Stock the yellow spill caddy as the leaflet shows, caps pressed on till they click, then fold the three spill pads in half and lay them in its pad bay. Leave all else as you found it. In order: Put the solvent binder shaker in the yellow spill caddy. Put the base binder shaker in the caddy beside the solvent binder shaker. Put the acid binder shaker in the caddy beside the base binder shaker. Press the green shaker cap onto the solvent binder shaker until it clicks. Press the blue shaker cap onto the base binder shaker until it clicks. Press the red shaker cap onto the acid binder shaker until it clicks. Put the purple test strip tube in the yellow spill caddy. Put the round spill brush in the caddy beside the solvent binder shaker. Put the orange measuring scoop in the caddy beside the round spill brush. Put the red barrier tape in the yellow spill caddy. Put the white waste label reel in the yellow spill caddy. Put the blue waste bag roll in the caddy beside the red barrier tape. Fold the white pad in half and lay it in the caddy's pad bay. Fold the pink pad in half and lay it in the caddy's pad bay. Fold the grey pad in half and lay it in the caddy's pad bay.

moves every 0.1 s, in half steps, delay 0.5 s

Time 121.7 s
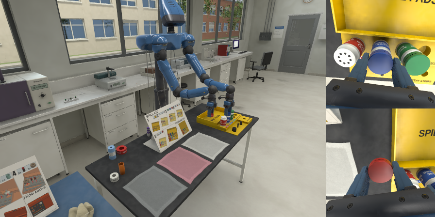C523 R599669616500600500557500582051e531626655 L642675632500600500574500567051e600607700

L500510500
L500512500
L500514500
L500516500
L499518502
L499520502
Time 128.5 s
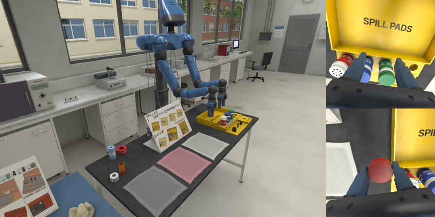C523 R600669616500600500557500582051e532625655 L633666656504600496569500573063e588627723

R546496504 L458498572
R549498503 L458498572499500497500
R549498503 L459500571499500497500
R547500502 L460500572499498497500
R546504501 L461498570498498499500
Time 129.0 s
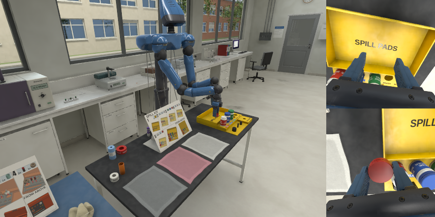C523 R612669617500600500557500582051e541619653 L622666676506600494568500573063e576635742

R530510501 L467498557498500499500
R513514501 L475500543
R503512499 L485500521
L494500506
hold
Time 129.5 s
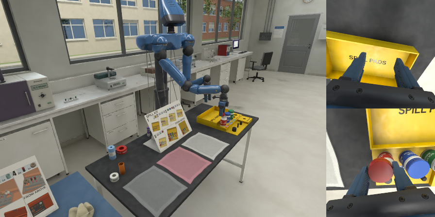C523 R625669618500600500557500582051e552610650 L610665696509599492567500574063e562636762

hold
hold
R499502502
R499504502
R500506500
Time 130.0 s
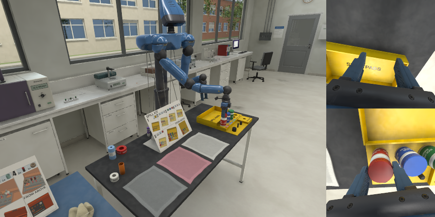C523 R629671618500600500557500582051e556606649 L604665706510599491567500574063e555635772

R500508500
R500508500
R500508500
R500504500
R500504500
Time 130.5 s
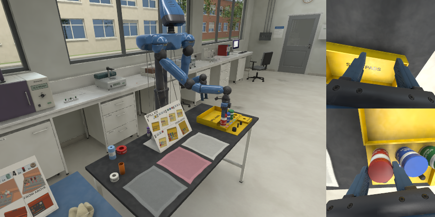C523 R629672618500600500557500582051e556606649 L605665706510599491567500574063e555635772

R500504500
R500504500
R500504500
R500504500
R500506500
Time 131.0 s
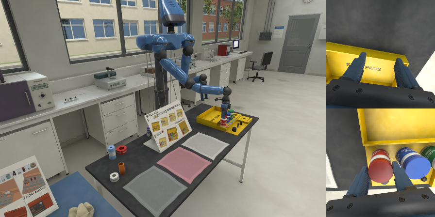C523 R630674618500600500557500582051e557605649 L605665706510599491567500574063e555635772

R500508500
R500510500
R500512500
R500514500
R500516500
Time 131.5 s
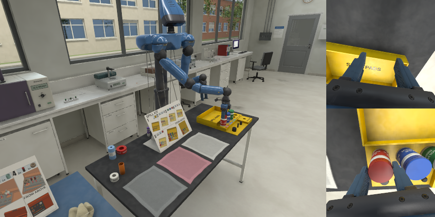C523 R630675618500600500557500582051e557605649 L604665706510599491567500574063e555635772

R500518500
R500520500
R498522499
R498524499
R500524500
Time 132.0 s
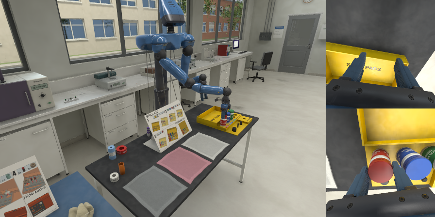C523 R630675618500600500557500582051e557605649 L604665706510599491567500574063e555635772

R500526500
R500528500
R500528500 L505500496500500500500
hold
R497526501
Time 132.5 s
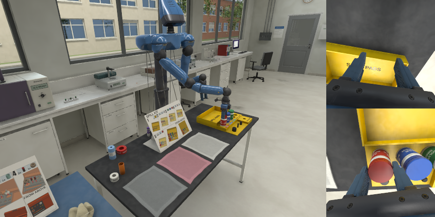C523 R630675618501600500557500582051e557604649 L604665706510599491567500574063e555635772

hold
hold
R499522502
R499520502
R499514502
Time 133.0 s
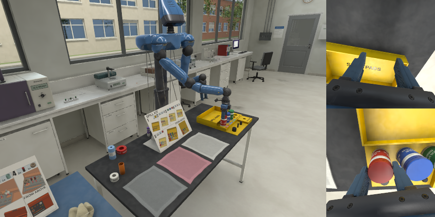C523 R630676618501600500557500582051e558604649 L604665706510599491567500574063e555635772

R499508502 L504502498
R499504502
R499498502
R499496502
R499492502
hold
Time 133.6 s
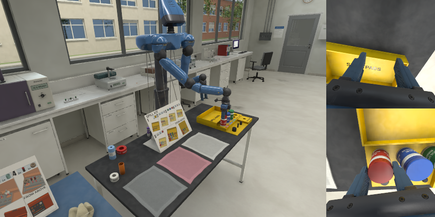C523 R630676618501600500557500582051e557605649 L604665706510599491567500574063e555635772

hold
hold
hold
hold
R500502500
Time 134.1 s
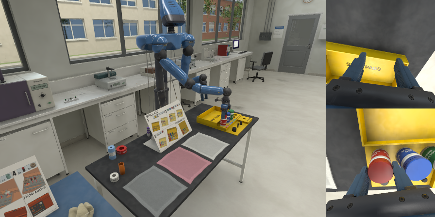C523 R630675618500600500557500582051e557605649 L605665706510599491567500574063e555635772

R500504500
hold
hold
R498498499500500500512
hold
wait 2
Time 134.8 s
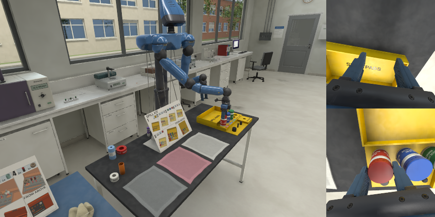C523 R630676618500600500557500582051e557605649 L605665706510599491567500574063e555635772

R499500502
hold
hold
hold
R500498500
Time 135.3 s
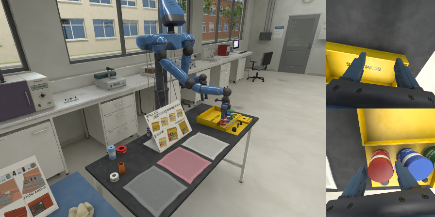C523 R630675618500600500557500582063e557605649 L605665706510599491567500574063e555635772

R500482500
R496464502
R482460510498500499500
R467464520
R450478533498502496500
R436492541498502496500
R428500544498502496500
R428500544498500496500
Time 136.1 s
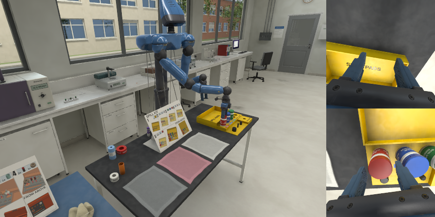C523 R629671618500600500557500582063e556606649 L605665706510599491567500574063e555635772

R426500543498500496500
R427498541496498495500
R427496538496498495500
R427496538498498496500
R427496538498498496500
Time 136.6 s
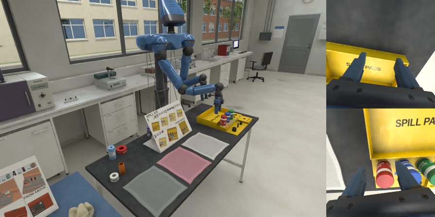C523 R615666627504600498558500582063e540622658 L605665706510599491567500574063e555635772

R427496538498498496500
R429496537498498496500
R429496537496498495500
R428496539496498495500
R428496539498498496500
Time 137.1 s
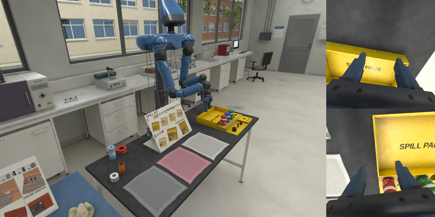C523 R595665638509599494556499583063e519632667 L605665706510599491567500574063e555635772

R428496536498498496500
R430496536498498496500
R443498529498498496500
R460498521
R481498509
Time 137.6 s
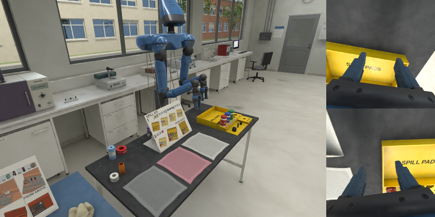C523 R575664649514599491555500584063e496636676 L605665706510599491567500574063e555635772

R496500502
hold
hold
B499500500
B491500500
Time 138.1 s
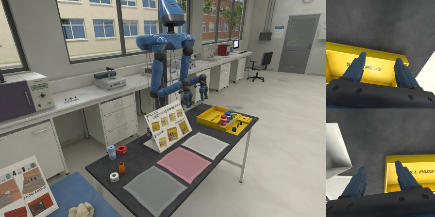C523 R558663657518598489553500585063e476635681 L604665706510599491567500574063e555635772

B477499499
R495498504498500499500 B462498499
B451498499
B445498499
B446498498
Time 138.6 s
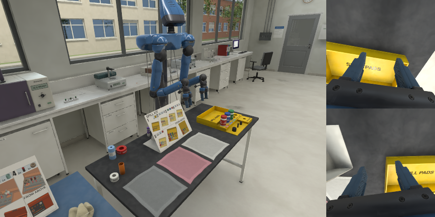C523 R558663657518598489553500585063e475634681 L605665706510599491567500574063e554635772

B454499498
B466499499
R512504491 B482499500
hold
B502495500
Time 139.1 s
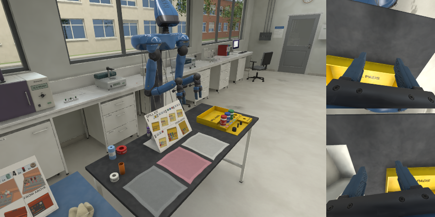C523 R541663671518598489554500584063e458634694 L588665719510599491567500574063e538635785

B502489500
B500482500
B499477500
B498471500
B498466500
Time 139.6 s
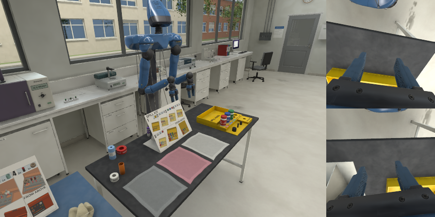C523 R528663682518598488554500584063e446634705 L575665730510599490568500574063e526635796

B499461501
B501457501
B501454501
B500451500
B500447500
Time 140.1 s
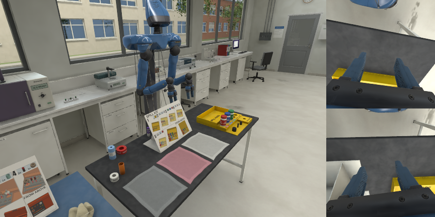C523 R522663673518598488554500584063e439634697 L569665721510599491568500574063e520635787

B500445501
B500444501
B500444501
B500443501
B500444501
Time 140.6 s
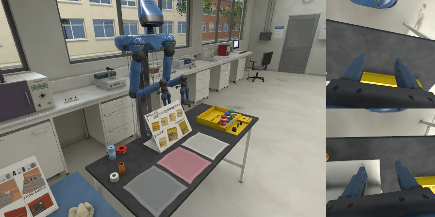C523 R506663655518598489554500584063e423634679 L553665703510599491567500574063e503635769

B500446500
B500448500
B500450500
B500452501
B500456501
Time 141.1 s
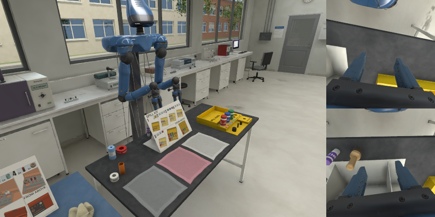C523 R485663632518598489553500584063e402634655 L532665680510599491567500574063e482635746

B500461501
B500466500
B500470500
B500475500
B500482500
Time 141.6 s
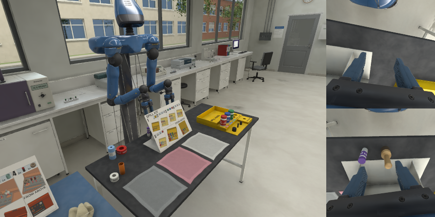C523 R466663610518598489553500585063e383634634 L513665659510599491567500574063e463635725

B500488500
B500494500
hold
hold
hold
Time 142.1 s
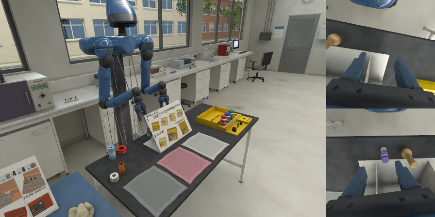C523 R454663596518598489553500585063e371634620 L500665645510599491567500574063e450635711

hold
hold
hold
R510510499500500500483
R521520501500498500500
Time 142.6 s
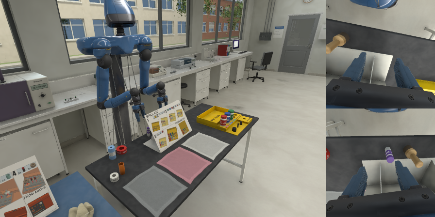C523 R452663594518598489553500585063e369634617 L498665643510599491567500574063e448635709

R534530501500496500500
R541538501500496500500
R539544500500496500500
R535546500501496498500
R526550499
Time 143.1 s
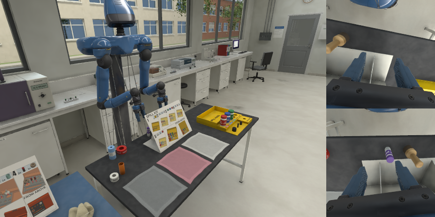C523 R453664594518598489553500585063e369635617 L498665643510599491567500574063e448635709

R514554499
R506558501
R501558503
R499548502
R500534500
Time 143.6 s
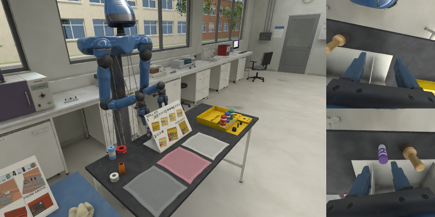C523 R463675594518598490550500587046e376636616 L498665643510599491567500574063e448635709

R500518500
hold
hold
hold
hold
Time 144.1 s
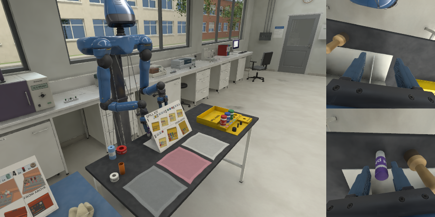C523 R465690594518598490550500587046e375636615 L498665643510599491567500574063e448635709

R500500500500500500495
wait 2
R500498500500500500495
hold
R500500500500500500495
hold
